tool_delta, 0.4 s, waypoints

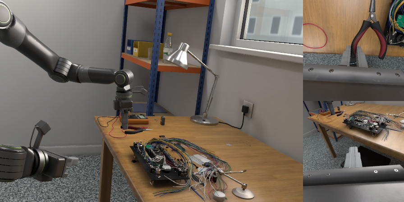R -180 361 797, 48 29 83, 87 0 -50, 0. L -76 400 1287, 10 100 2, 30 -1 -95, 13. Camera 488, 2 21 98, 100 -10 0

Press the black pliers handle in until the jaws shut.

R500501500 L501489560501501495488
